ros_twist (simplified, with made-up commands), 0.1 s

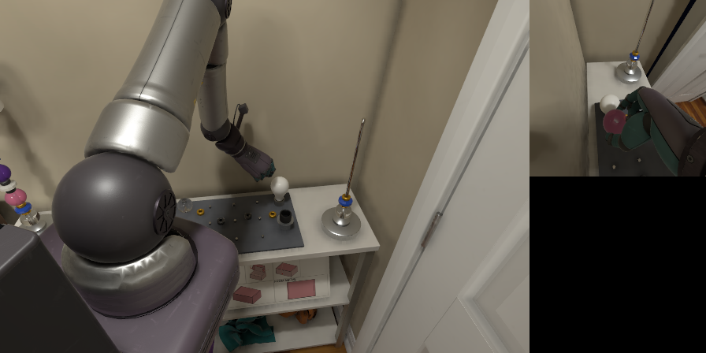R 611 23 155, 44 12 -89, -8 -98 -17, 26, tips 15 18 124, 15 74 125, 6 43 67, -10 40 59, -21 40 54. Base. Camera -117 -219 765, 74 23 -64, 30 -95 0

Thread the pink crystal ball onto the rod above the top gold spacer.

twist: {linear: {x: -0.005, y: -0.137, z: 0.192}, angular: {x: 0.00, y: 0.00, z: -0.03}}
gripper: {position: 0.012}
thumb: {thumb_x: 0.000, thumb_y: 0.000, thumb_z: 0.000}
index: {index_x: 0.000, index_y: 0.000, index_z: 0.000}
middle: {middle_x: 0.000, middle_y: 0.000, middle_z: 0.000}
ring: {ring_x: 0.001, ring_y: 0.006, ring_z: -0.010}
little: {little_x: 0.000, little_y: 0.000, little_z: 0.000}
cmd_vel: {linear: {x: 0.000, y: 0.000}, angular: {z: 0.00}}
